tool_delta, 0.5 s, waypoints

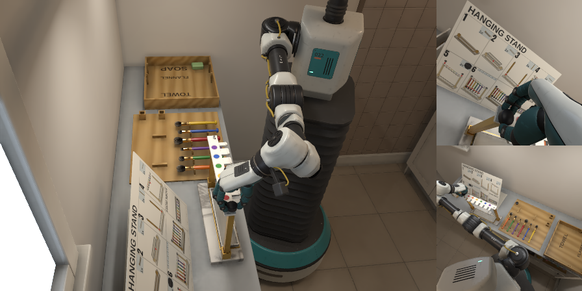R 79 759 601, 0 100 1, -100 0 1, 20, tips 14 29 124, 24 65 125, 6 64 125, -10 40 59, -21 40 54. Base. Camera 1016, 4 68 73, 100 -6 0

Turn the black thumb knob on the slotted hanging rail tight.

R499501500500500467506t500498500i500504500m500503500r500500502l501500501 B500500500
